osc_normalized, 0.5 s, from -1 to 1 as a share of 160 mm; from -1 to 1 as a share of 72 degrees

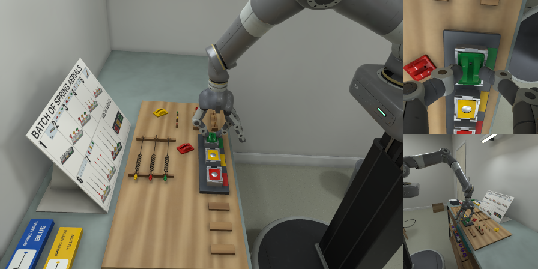R 524 -170 74, -1 -1 -100, -100 3 1, 21, tips 0 -23 176, 30 101 174, 0 21 178, -30 101 174. Base. Camera 686 673 708, -12 -79 -60, -99 9 8

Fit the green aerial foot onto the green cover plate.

[0.000, 0.000, -0.082, 0.000, 0.000, 0.000, 0.93, 0.000, 0.057, -0.026, 0.000, -0.027, 0.013, 0.000, -0.086, -0.037, 0.000, -0.031, 0.014, 0.000, 0.000, 0.000]
